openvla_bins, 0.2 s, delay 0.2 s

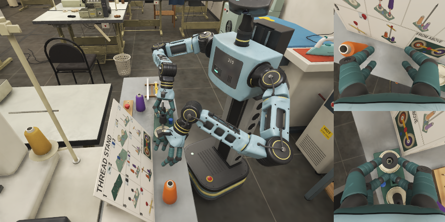R -14 20 932, -9 97 23, -98 -13 13, 27, tips 19 -21 131, 19 23 131, -19 7 126, -19 -6 126. L -11 176 748, -44 78 44, -39 -60 70, 62, tips 19 39 131, 19 -39 131, -19 -39 131, -19 38 131. Base. Camera 754, 1 -76 -66

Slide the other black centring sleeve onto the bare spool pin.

128 144 143 128 128 128 28 128 128 128 128 128 128 128 128 128 128 128 128 128 128 128 128 128 128 142 128 128 128 128 128 128 128 128 128 128 128 128 128 128 128
